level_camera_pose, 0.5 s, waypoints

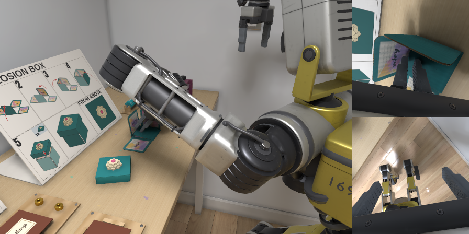R 257 170 874, 0 100 0, 78 0 62, 110. L -126 433 796, -58 79 17, 76 61 -23, 11. Base. Camera 462, 0 45 90, 100 0 0
R564542468500600500578500562110 L469608449442579517576561477011 B500500500

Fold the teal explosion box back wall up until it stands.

R564542469500600500578500562110 L471598448474596508592527473021 B499500500
